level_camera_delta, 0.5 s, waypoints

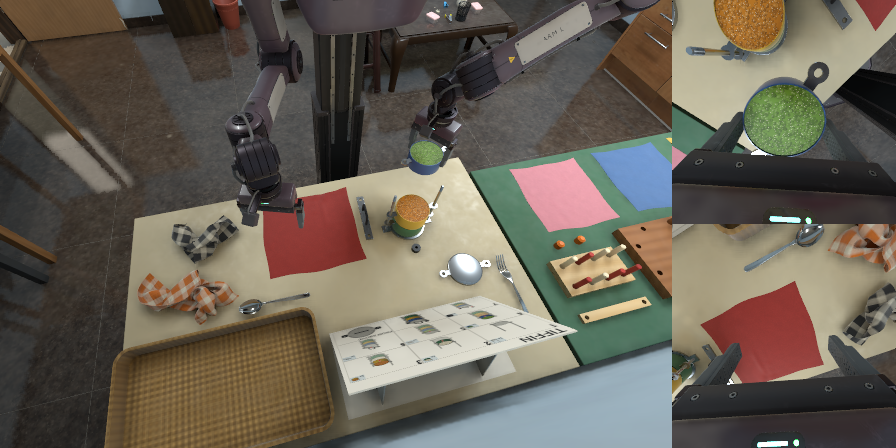R -138 640 386, 0 100 0, -100 0 9, 110. L 263 670 629, 0 100 0, -76 0 65, 95. Base. Camera 844, 1 86 51, 100 -1 0

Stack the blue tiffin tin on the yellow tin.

R500500500500500500500 L487457454500503500490 B500500500
